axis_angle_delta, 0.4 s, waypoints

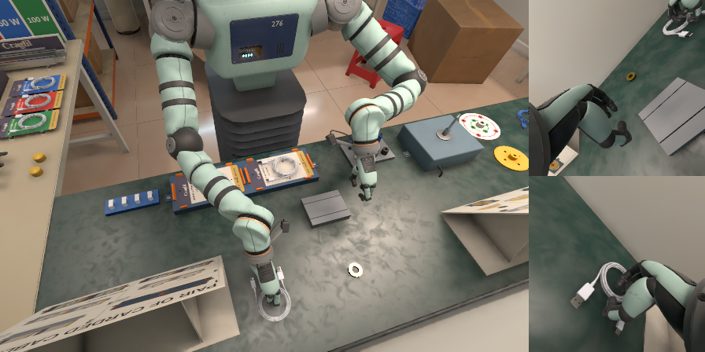R 672 -145 9, 0 0 -100, 100 0 0, 11, tips 14 23 90, 15 56 91, 5 37 62. L 517 148 101, 0 0 -100, -100 0 0, 12, tips 14 -22 91, 14 -57 92, 5 -37 62. Base. Camera 832 -221 723, -56 18 -81, 28 96 2

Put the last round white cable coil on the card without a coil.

right position: -0.1 0.0 -1.4; rotation: 0.72 -0.70 0.00 0.1; gripper: 0.4; thumb: 0.0 0.3 0.0; index: 0.0 -0.8 0.0; middle: 0.0 0.0 0.0
left position: 0.0 0.0 0.0; gripper: 1.2; thumb: 0.0 0.0 0.0; index: 0.0 0.0 0.0; middle: 0.0 0.0 0.0
base: 0.0 0.0 0.0
